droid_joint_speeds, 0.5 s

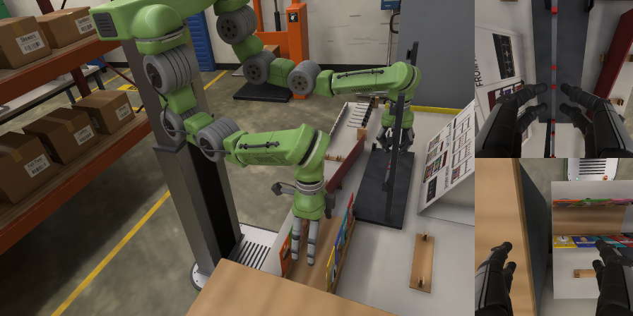R joints 20 -8 82 38 121 147 11, 501 -350 234, 0 0 -100, 0 100 0, 126, tips 18 -74 147, 18 74 147, -18 74 147, -18 -74 147. L joints -4 25 43 33 44 -125 46, 627 160 163, 0 0 -100, -100 3 0, 20, tips 19 18 146, 18 -18 146, -18 -18 146, -18 17 146. Torso joints 752. Base. Camera 686 -875 863, -46 69 -56, 88 45 -17

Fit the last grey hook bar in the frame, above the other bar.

[0.00, 0.00, 0.00, 0.00, 0.00, 0.00, 0.00, 0.00, 0.000, 0.000, 0.000, 0.000, 0.000, 0.000, 0.000, 0.000, 0.000, 0.000, 0.000, 0.000, 0.02, -0.06, 0.19, -0.01, 0.10, -0.16, 0.08, 0.85, 0.000, 0.000, 0.002, 0.000, 0.001, 0.002, 0.000, 0.000, 0.000, 0.000, 0.000, 0.000, 0.000, 0.000, 0.000, 0.000]
